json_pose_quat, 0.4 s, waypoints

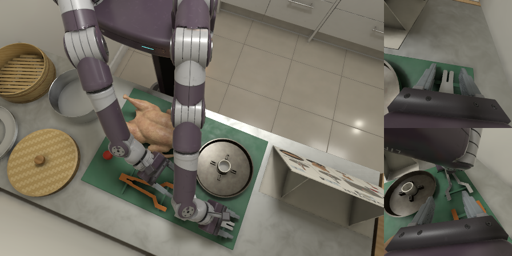R 500 310 97, 17 82 -55, 98 -20 0, 66. L 549 540 32, 0 79 -62, 100 -1 -1, 56. Base. Camera 557 376 891, -31 -10 -94, -38 93 2
{"right": {"position": [0.500, 0.310, 0.097], "rotation": [0.298, -0.682, -0.557, -0.369], "gripper": 0.066}, "left": {"position": [0.549, 0.540, 0.032], "rotation": [0.312, -0.641, -0.630, -0.308], "gripper": 0.056}, "base": [0.000, 0.000, 0.000]}

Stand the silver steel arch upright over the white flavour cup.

{"left": {"position": [0.549, 0.541, 0.030], "rotation": [0.311, -0.641, -0.629, -0.309]}}
